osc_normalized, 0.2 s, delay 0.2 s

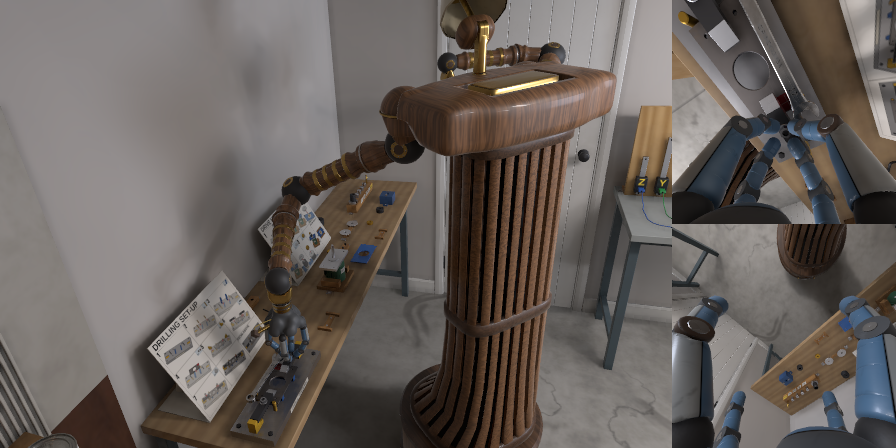R 498 -230 532, 0 0 -100, 71 71 -1, 195, tips 0 -110 179, 109 0 179, 0 109 179, -109 0 179. L 41 731 87, 0 0 -100, 50 87 0, 22, tips 0 21 179, 21 0 179, 0 -21 179, -21 0 179. Base. Camera -1193 1048 1195, 82 -35 -46, -43 -90 -8

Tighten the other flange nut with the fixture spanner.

[0.000, 0.002, 0.000, 0.000, 0.000, 0.000, -1.00, 0.000, 0.000, 0.000, 0.000, 0.000, 0.000, 0.000, 0.000, 0.000, 0.000, 0.000, 0.000, 0.001, 0.000, -0.003, -0.001, 0.001, 0.615, 0.77, 0.000, 0.000, 0.000, 0.000, 0.000, 0.000, 0.000, 0.000, 0.000, 0.000, 0.000, 0.000, 0.000, 0.000, 0.000]
